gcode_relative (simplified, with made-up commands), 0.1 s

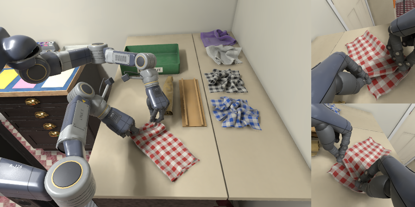R 449 82 44, 17 23 -96, 86 -51 3, 0, tips 14 46 124, 24 46 124, 9 57 124, -10 43 56, -22 42 51. L 532 133 43, -16 -17 -97, -58 82 -5, 0, tips 15 -53 121, 23 -45 124, 5 -53 122, -10 -43 56, -22 -42 51. Base. Camera 602 -387 641, -7 71 -70, 100 4 -7

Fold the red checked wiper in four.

T1 G91 G1 X-0.4 Y-0.9 Z1.1
T2 G91 G1 X0.2 Y0.5 Z1.2 A0.0 B0.1 C-0.2 S0.0
